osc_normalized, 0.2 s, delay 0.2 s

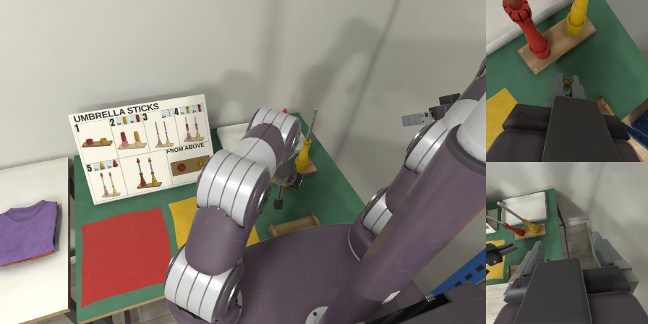R 343 -513 1114, 70 0 -71, 0 -100 0, 94. L 427 -180 852, 40 -40 -82, -72 -70 -1, 17. Base. Camera -156 227 1680, 63 -26 -74, -33 -94 5

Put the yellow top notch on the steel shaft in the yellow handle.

[0.000, 0.000, 0.000, 0.000, 0.000, 0.000, -1.00, 0.100, -0.108, 0.234, 0.000, 0.000, 0.000, 1.00, 0.000, 0.000, 0.000]
